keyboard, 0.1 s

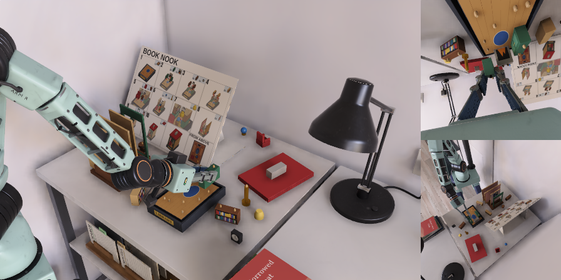R -31 708 876, 53 54 66, -78 0 63, 21. Base. Camera 817, -2 57 82, 100 3 0

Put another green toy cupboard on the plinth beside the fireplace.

> a4 f7 s3 x21
